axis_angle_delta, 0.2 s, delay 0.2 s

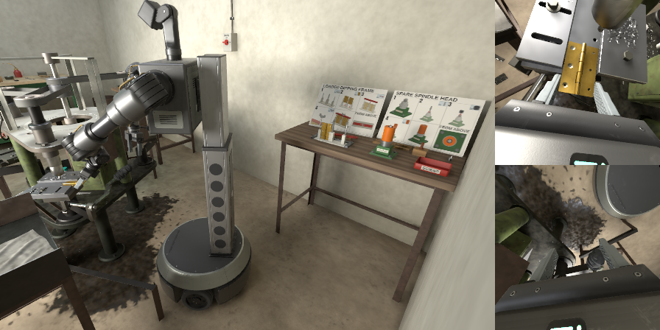R 404 -179 752, 7 12 -99, -86 51 0, 78. L 625 23 654, 65 9 -75, 15 -99 1, 61. Base. Camera -316 1129 1330, 5 -90 -44, -100 -5 0

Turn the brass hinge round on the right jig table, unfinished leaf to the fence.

right position: 0.0 0.0 0.0
left position: 0.0 0.0 0.1; rotation: 0.33 -0.92 -0.18 0.2; gripper: 5.7
base: 0.0 0.0 0.0
